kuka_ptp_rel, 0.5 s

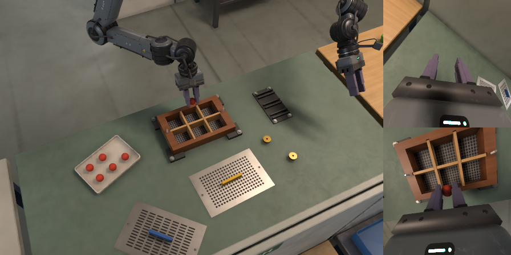R joints -21 23 -24 132 -27 -89 -117, 291 -148 97, 30 -2 -95, -6 -100 0, 25. L joints 20 66 -39 113 -24 -39 -67, 563 350 208, 77 -3 -64, 25 -90 35, 42. Torso joints 576. Base. Camera 994 -465 1087, -50 22 -84, 41 91 0

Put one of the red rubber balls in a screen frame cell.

R: PTP_REL {A1 8.71, A2 -7.10, A3 -6.28, A4 -12.97, A5 -0.60, A6 -1.46, A7 -0.62}
R: GRIP(15.7)
L: PTP_REL {A1 -0.17, A2 0.23, A3 0.01, A4 0.12, A5 0.09, A6 0.07, A7 0.06}
